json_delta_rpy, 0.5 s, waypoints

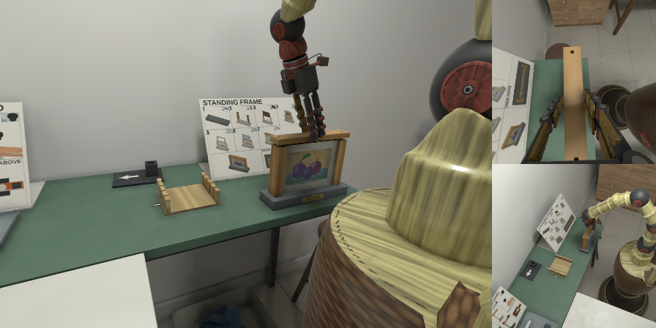R 414 -252 998, -12 -37 -92, -94 33 -1, 43. Base. Camera 16 414 1163, 66 -67 -35, -71 -71 3

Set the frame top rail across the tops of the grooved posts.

{"arm": {"position": {"x": 0.5, "y": 0.1, "z": -9.0}, "rotation": {"roll": 0.0, "pitch": -0.1, "yaw": 0.0}, "grip": 0.25}, "base": {"forward": 0.2, "left": 0.0, "turn_left": 0.0}}
